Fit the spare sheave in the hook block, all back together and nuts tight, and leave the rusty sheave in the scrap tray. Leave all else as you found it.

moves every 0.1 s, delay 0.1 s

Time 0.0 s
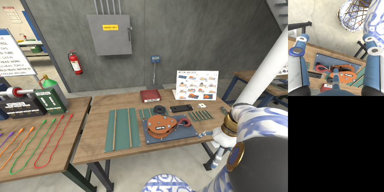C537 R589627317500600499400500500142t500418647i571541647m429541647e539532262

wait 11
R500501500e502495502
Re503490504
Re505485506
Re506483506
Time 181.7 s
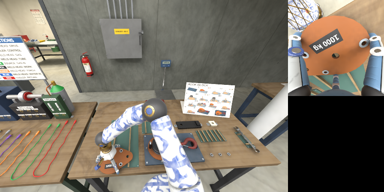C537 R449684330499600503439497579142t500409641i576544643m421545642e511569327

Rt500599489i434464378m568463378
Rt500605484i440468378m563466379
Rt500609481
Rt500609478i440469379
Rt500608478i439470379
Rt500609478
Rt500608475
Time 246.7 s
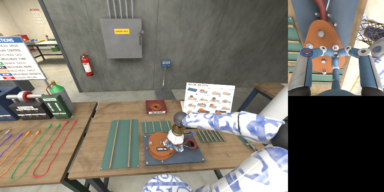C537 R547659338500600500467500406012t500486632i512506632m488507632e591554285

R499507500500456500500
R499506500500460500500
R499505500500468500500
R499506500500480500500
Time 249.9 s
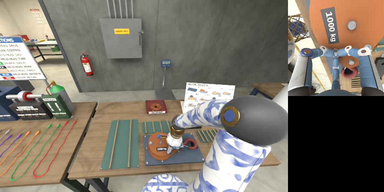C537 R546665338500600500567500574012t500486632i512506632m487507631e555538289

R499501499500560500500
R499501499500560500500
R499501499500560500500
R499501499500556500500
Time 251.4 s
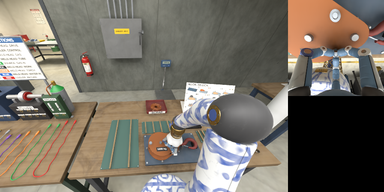C537 R547665338500600500589500454012t500486632i512506632m488507632e547537289

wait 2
R499501500500498500500t500502498i496498497m503498498
R498501499500494500500t500499500i499500500m501500500
R498501499500487500500i501500500m499500500
R499501500500478500500t500498500i501500500m498501500
R500501500500462500500t500498500i502500499m497501500
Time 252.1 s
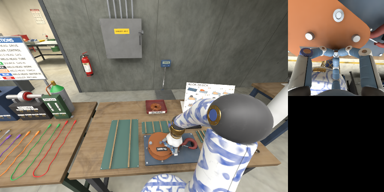C537 R546665338500600500593500463014t500485632i513508633m487507632e548537289

R500501500500448500500t500496500i502500499m497502500
R500500500500441500500t500496500i503501499m496503500
R500500500500440500500i503501499m497502500
R500500500500440500500i502501500m499501500e513502500
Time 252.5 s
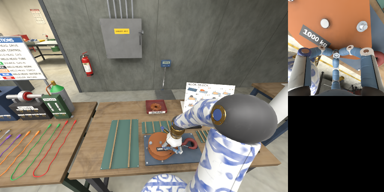C537 R547666338500600500595500531021t500481632i516508632m484509632e550537290

R500500500500440500500m500500501
R500500500500440500500i500501501
R500500500500440500500t500500501
R500500500500440500500e516504500
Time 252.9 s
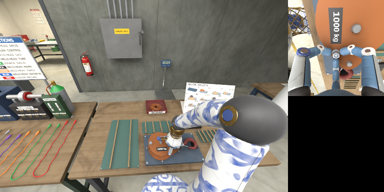C537 R546666338500600500535500594024t500480632i518510632m482510632e555538289

R501501500500440500500
R501500500500440500500
R500500500500441500500
R500500500500441500500e521507500
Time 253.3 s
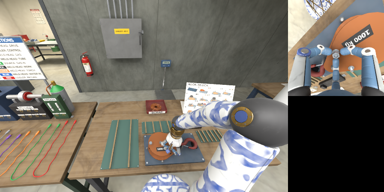C537 R546666338500600500448500585024t500480633i518510633m482510633e562540289

R500501500500440500500
R500500500500440500500
R500500500500440500500e527512500
R500500499500440500500
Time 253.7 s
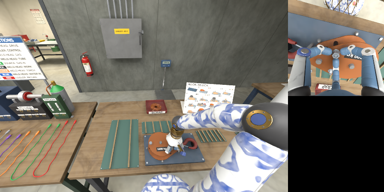C537 R546666338500600500401500513024t500480633i518510633m482510633e571543289

R501500500500440500500
R500500500500441499500
R500500500500441499500e529521502
R500500500500440500500
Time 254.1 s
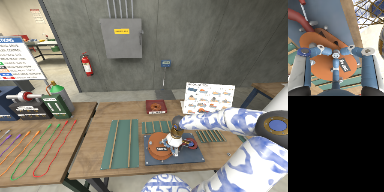C537 R546666338500600500427500431024t500480633i518510633m482510633e583550290

R501500500500441500500
R500501500500440500500
R500501500500445500500
R500500500500464500500
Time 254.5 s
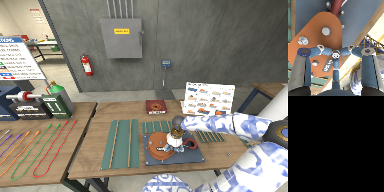C537 R547666338500600500508500400024t500480633i518510633m482510633e595559290

hold
R499500499500498500500
R500500500
hold
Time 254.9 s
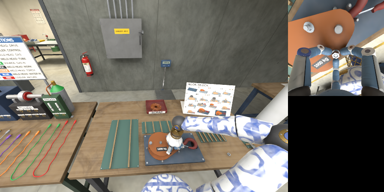C537 R546666338500600500539500408024t500480633i518510633m482510633e598563291

Rt500503500i497498500m502499500
R500500500500502500500t500505500i495497500m504498500
R500500500500506500500t500505500m504498500
R500500500500515500500t500504500i495497500m504498500
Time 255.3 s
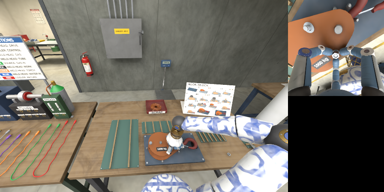C537 R547666338500600500538500408020t500483633i515509633m484509633e598563291

R500500499500525500500t500499500i495497500m501500500
R500500499500540500500t500501498i498499498m502499498
R499500500500553500500t500504497i495498496m505496496e481482499
R499500500500558500500t500507495i492497493m508494494
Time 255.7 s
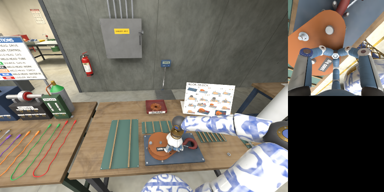C537 R546666338500600500501500400015t500484633i512506634m486508633e594558290

R500499500500560500500i491496494
R500499500500560500500i492496494
R500499500500560500500t500505497
R500499500500560500500
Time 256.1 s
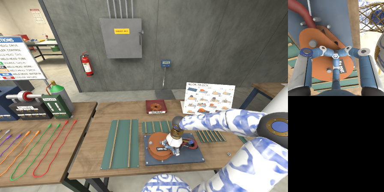C537 R547666338500600500424500435012t500485632i512506632m488507632e583549290

R500499501500560500500e475486500
R500499501500560500500
R500499500500559500500
R500499500500559500500
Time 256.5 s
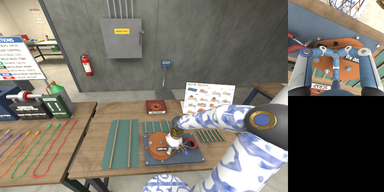C537 R546666338500600500402500519012t500485632i512506632m488508631e571543290

R500499500500559500500
R500499500500559500500e483495500
R500499500500560500500
R500499500500559500500
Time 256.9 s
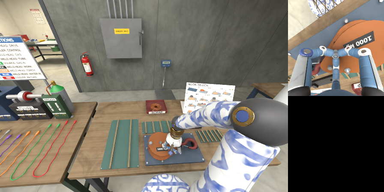C537 R547666338500600500453500588012t500485632i512506632m488507632e562540290

R500499500500559500500
R500499500500559500500
R500499500500559500500m506494496
R500499499501559500500
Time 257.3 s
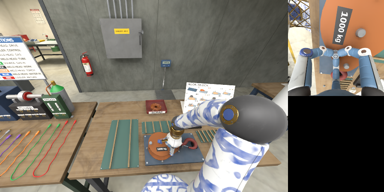C537 R547666338500600499539501592012t500485632i512506632m488507631e555538290

R500499499501560500500
R499499499500559500500e493499500
R499499499500560500500
R499499499500559500500
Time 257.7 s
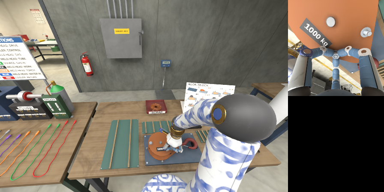C537 R547666338500600500596500528012t500486632i512507632m487507632e550538290

R499499499500555500500
R499499500500535500500
R499499500500512500500
hold
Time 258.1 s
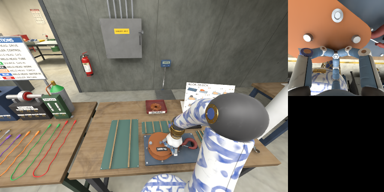C537 R547667338500600500590500456012t500486632i512507632m487507632e547537291

hold
R498499500500498500500t500502499i496498498m503497498
R498499500500494500500t500499500i499500500m501500500
R499499500500486500500i501500500m499500500
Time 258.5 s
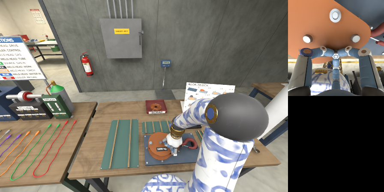C537 R547666338500600499589500454012t500486632i512507632m487507632e547537291

R499500500500477500500t500498500i501500499m499500500
R499500500500461499500t500498500i502500499m498501500
R500500500500447499500t500497500i502500499m498501499
R500500499500441500500t500497500i503501499m497502499e512501499
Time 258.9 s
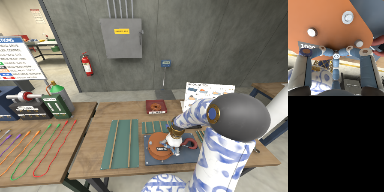C537 R546666338500600500599500488017t500484632i514509633m485508633e548537291

R500500500500440500500
R501500500500440500500i501501500
R500500500500440500500t500499500i501501500
R500500500500440500500i501501501m500500501
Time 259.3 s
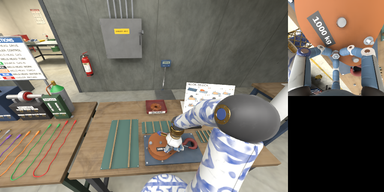C537 R546666338500600500572500570023t500481632i517510632m483510632e553538290

R500500500500439500500t500499501e516503499
R500500500499440500500
R501500500499441500500
R500500500500440500500
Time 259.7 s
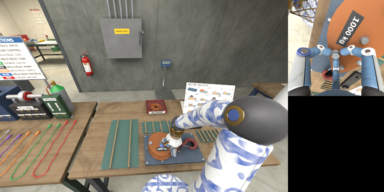C537 R546666338500600500491500600024t500480633i517510633m482510633e559539290

R500499500500440500500e520505498
R500500499500440500500
R501500500500440500500
R501500500500440500500
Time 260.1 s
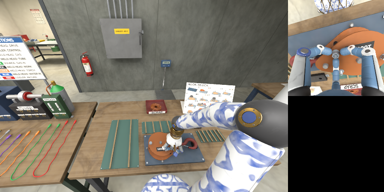C537 R546666338500600500417500555024t500480633i517510633m482510633e567542290

R500500500500440500500e527512500
R500500500500441500500
R500500500500440500500
R500500499500440500500
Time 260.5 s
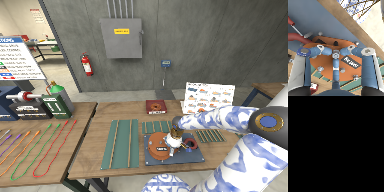C537 R546666338500600500405500469024t500480633i517510633m482510633e578547290

R500499499500440500500e529520501
R501499500500440499500
R501500500500441500500
R500501500500440500500
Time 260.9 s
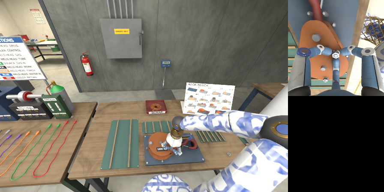C537 R546666338500600500465500406024t500480633i517510633m482510633e590555290

R500500500500444500500
R500500500500465500500
R500500500500487500500
hold
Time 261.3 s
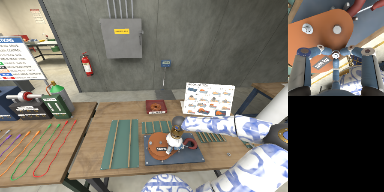C537 R546667338500600500537500407024t500480633i517510633m482510633e598563291

hold
R500500500500503500500t500503500i498498500m503499500
R500500500500506500500t500505500i496497500m504498500
R500500500500515500500t500505500i496497500m504497500e497497499
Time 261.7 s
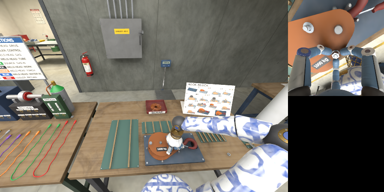C537 R547667338500600500538500408023t500480633i517510633m483510633e598563291

R500500500500525500500t500504500i495498500m504497500
R499500500500540500500t500499500i495498500m502499500
R499500500500553500500i495497500m500500499
R500500500500558500500t500502499i497499498m503498498
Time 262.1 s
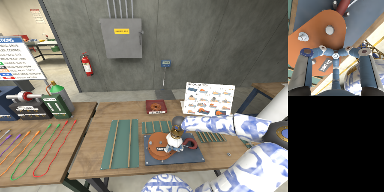C537 R546666338500600500501500400015t500484633i513507633m487508633e594559291

R500500500500559500500t500506497i494497495m506496495e475480498
R499500501500560500500t500508495i491496492m510494493
R499500500500560500500i491496493
R499499500500560500500t500506496e473483500
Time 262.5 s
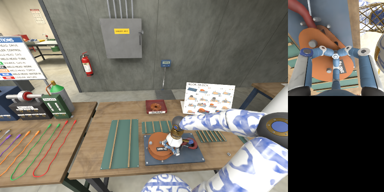C537 R546667338500600499424500435012t500485632i512506632m487508632e583550290

R500499501500559500500
R500499501500560500500
R500499500500560500500
R500499500500560500500e478492499
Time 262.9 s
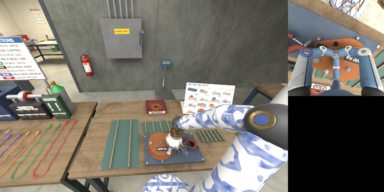C537 R546667338500600500402500518012t500485632i512506632m488508632e571543290

R500499500500559500500
R500499500500559500500
R500499500500560500500
R500499500500560500500
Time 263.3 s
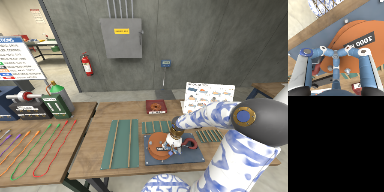C537 R546667338500600500453500588012t500485632i512506632m488508632e562540290

R500499500500559500500
R500499500500559500500e490497500
R500499500500560500500
R500499500500559501500
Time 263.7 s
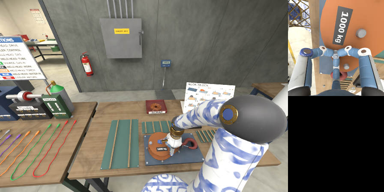C537 R547667338500600500539500592012t500485632i512506632m488508632e555539290

R499499500500560500500
R500499499500560500500
R499499499500559500500
R499499499500559500500
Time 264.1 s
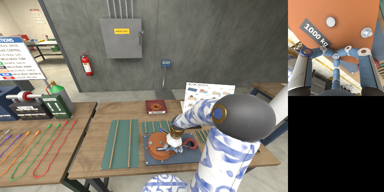C537 R547667338500600499596500528012t500486632i512506632m488508632e550538291

R499499500500555500500i492497495
R499499500500535500500
R499499500500513499500
hold
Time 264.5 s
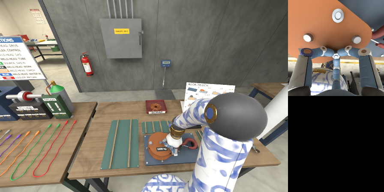C537 R547667338500600499590500456012t500486632i512506632m488509632e547538291

hold
R499499500500497500500t500504498i493498497m506495496
R499499500500494500500t500501499i498499499m502498499
R499499500500487500500t500499500i501500500m499500500
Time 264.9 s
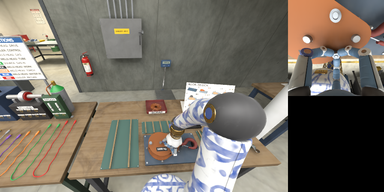C537 R547667338500600499589499455012t500486632i512506632m488509632e546538291

R499500500500477500500i501500500m499501500
R500500500500461500500t500498500i501500500m499501500e509501499
R500500500500447500500t500497500i502500499m498501500
R500500500500441500500t500496500i503501499m497502500
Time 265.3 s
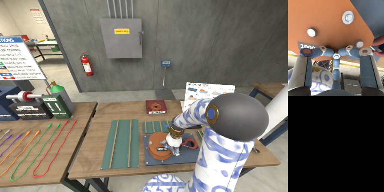C537 R547667338500600499599500488016t500485632i514508633m486509633e548538291

R500500500500440500500i503501499m497502499
R500500500500440500500m498502499
R501500499500440500500t500499500i501501500m499500500e515502499
R500500499500440500500
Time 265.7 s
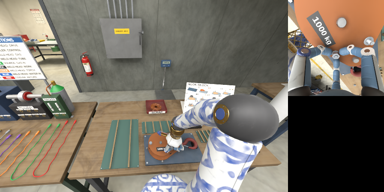C537 R546667338500600500572500570023t500481632i517509632m483511632e552538291

R500500500500441500500i500501500
R500500500500440500500m500499500
R501500500500441500500
R500500500500440500500e520505500
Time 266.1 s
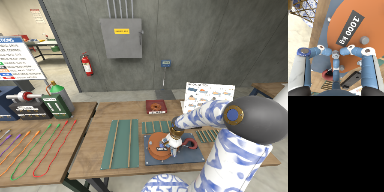C537 R547667338500600500491500600024t500480632i517510632m483511632e558539290

R500500500500440500500
R500500500500441500500
R500500500500440499500
R500499500500439499500e525511500
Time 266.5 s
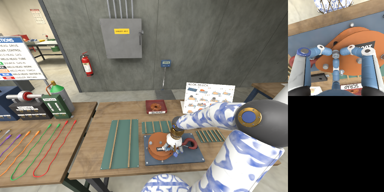C537 R546667338500600500417500556024t500480632i517510632m482510632e567542290

R501500499499440500500
R501500500500440500500
R500500500500440500500
R500500499500441500500
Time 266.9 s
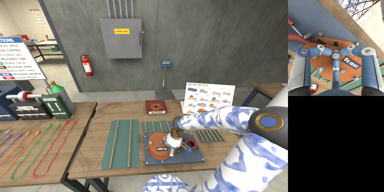C537 R546667338500600500405500469024t500480632i517510632m482510632e578547290

R500500500500440500500
R500500500500441500500e528522502
R500500500500440500500
R501500500500440500500
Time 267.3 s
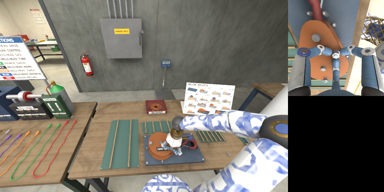C537 R546667338500600500464500407024t500480632i517510632m482510632e590555290

R500500500500444500500
R500500500500465500500
R500500500500488500500
hold
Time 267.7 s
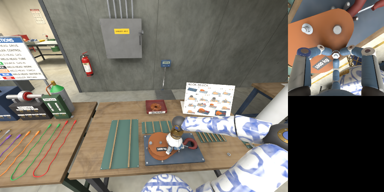C537 R546667338500600500538500407024t500480632i517510632m482510632e598563291

hold
R500499500500502500500t500502500i498499500m502499500
R500499500500506500500t500504500i496498500m504498500
R500500500500515500500m504498500
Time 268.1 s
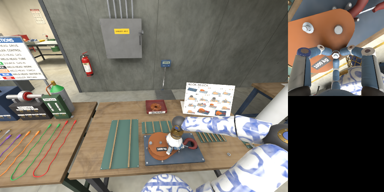C537 R546667338500600499538500408023t500481632i517510632m483510632e598563291

R500500500500525500500t500504500i496498500m504497500e492492499
R499500500500540500500t500503500i496498500m504497500
R500500500500553500500t500499500i496498500m500499500
R500500500500559500500t500500499i498499498m502499498e476479498
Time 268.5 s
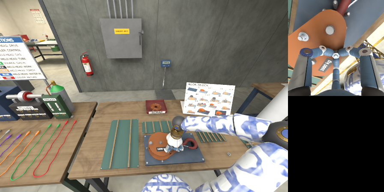C537 R546667338500600500502500400014t500485632i513507633m487508633e594559291

R500500500500560500500t500503498i495498496m505497496
R500500500500560500500t500506496i492496494m509494494
R500500500500559500500e473482500
R500500500500559500500t500505497
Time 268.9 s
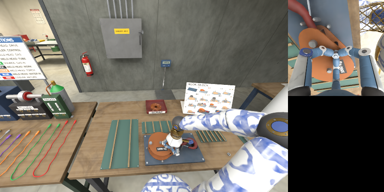C537 R546667338500600500424500435013t500485632i512507632m488508632e583550290

R500499500500560500500
R500499500500560500500m507495495e475488500
R500500500500559500500
R500500500500559500500
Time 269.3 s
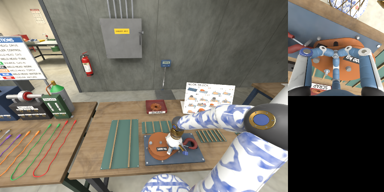C537 R547667338500600500402500519012t500485631i512506632m488507632e572543290

R500499500500559500500
R500499500500560500500
R500500500500560500500
R500500500500559501500e487497500
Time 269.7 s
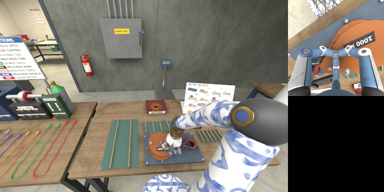C537 R546667338501600500453500588012t500485631i512506632m488507632e561540290

R500499500500560501500
R500499500500560500500
R499499500500559500500
R499499500500559500500
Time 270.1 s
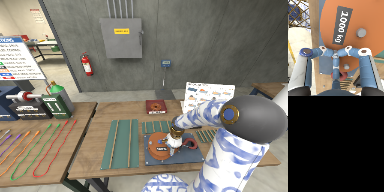C537 R547667338500600500539500592012t500485631i512506632m488508632e555539291

R500500499500559500500
R499500499500559500500e492498500
R499499500500559500500
R499500500500559500500
